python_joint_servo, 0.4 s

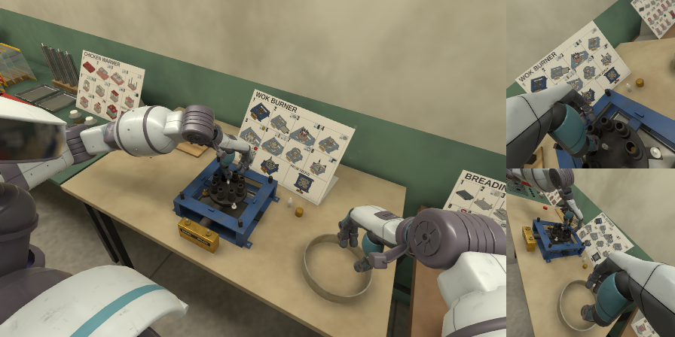R joints 90 104 -54 129 106 -54 -11, 505 -430 240, 0 0 -100, 81 58 0, 36, tips 21 30 153, 33 87 155, 9 86 154. L joints 93 32 -62 117 43 -88 51, 695 -16 128, 0 0 -100, -94 34 0, 31, tips 21 -32 153, 34 -82 154, 9 -84 154. Torso joints 389. Base. Camera 102 -351 768, 67 30 -68, 46 -88 6
right.servo_j([1.566, 1.823, -0.935, 2.251, 1.852, -0.941, -0.188])
right.gripper.move(0.036)
right.move_thumb(0.021, 0.030, 0.153)
right.move_index(0.033, 0.087, 0.155)
right.move_middle(0.009, 0.086, 0.154)
left.servo_j([1.615, 0.563, -1.085, 2.048, 0.757, -1.542, 0.898])
left.gripper.move(0.031)
left.move_thumb(0.021, -0.032, 0.153)
left.move_index(0.034, -0.082, 0.154)
left.move_middle(0.009, -0.084, 0.154)
torso.move(0.389)
base.move(0.000, 0.000, 0.000)

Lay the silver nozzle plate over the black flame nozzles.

right.servo_j([1.567, 1.823, -0.934, 2.251, 1.852, -0.942, -0.188])
right.gripper.move(0.037)
right.move_thumb(0.021, 0.029, 0.153)
left.servo_j([1.690, 0.591, -1.032, 2.002, 0.845, -1.569, 0.863])
left.gripper.move(0.042)
left.move_thumb(0.021, -0.026, 0.153)
left.move_index(0.034, -0.089, 0.154)
left.move_middle(0.009, -0.090, 0.154)
